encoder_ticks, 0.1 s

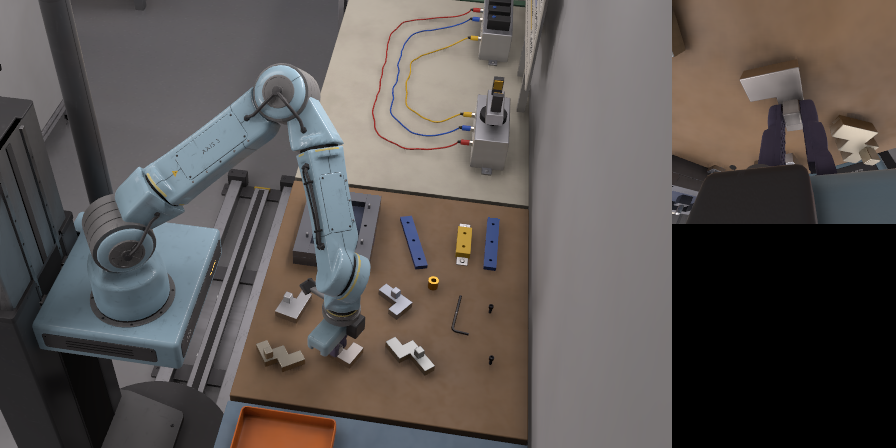R joints -33 51 -58 121 48 56 -54, 487 -62 884, 0 0 -100, -44 -90 0, 14. Torso joints 530. Base. Camera 611 -1035 2163, -10 71 -70, 99 16 2
1670,2626,1384,3422,2595,2684,1431,14,530,0,0,2048

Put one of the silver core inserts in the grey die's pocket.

1607,2581,1367,3430,2541,2684,1395,0,531,0,0,2048
